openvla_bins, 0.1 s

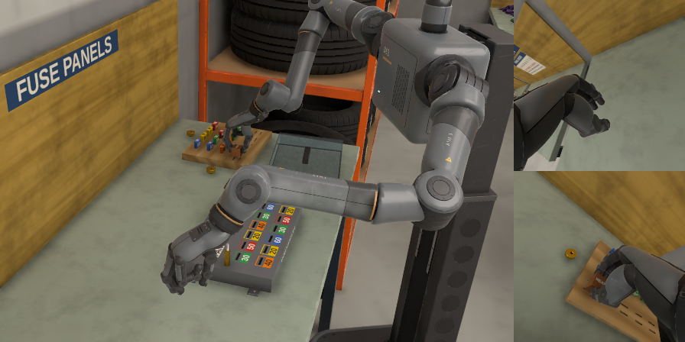R -62 -73 1883, -4 88 47, -95 -18 26, 23, tips 16 28 123, 25 68 124, 6 68 125, -13 40 61. L -124 207 1112, -4 89 45, 94 -12 32, 30, tips 17 -24 124, 26 -70 125, 6 -70 124, -13 -40 67. Base. Camera 872, 5 -88 -46

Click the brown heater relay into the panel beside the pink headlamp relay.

128 116 119 128 128 128 22 128 128 128 128 128 128 128 128 128 128 128 128 128 128 128 128 128 128 81 128 128 128 128 128 128 128 128 128 128 128 128 128 128 128
